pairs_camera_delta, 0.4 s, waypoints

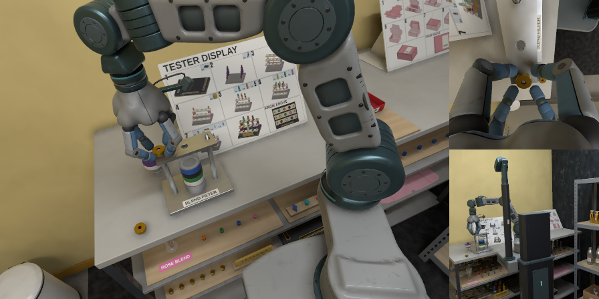R -150 -5 559, 11 71 69, -46 65 -60, 37, tips 0 -28 157, 28 0 157, 0 28 157, -28 0 157. Base. Camera 553, -11 -71 -69

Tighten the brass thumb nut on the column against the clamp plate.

position x=+0 y=+1 z=+1 rotation rx=-5.7 ry=-36.8 rz=-35.8 grip=-2 thumb thumb_x=+0 thumb_y=+2 thumb_z=+0 index index_x=-2 index_y=+0 index_z=+0 middle middle_x=+0 middle_y=-2 middle_z=+0 ring ring_x=+2 ring_y=+0 ring_z=+0 | base forward=+0 left=+0 turn_left=+0.0
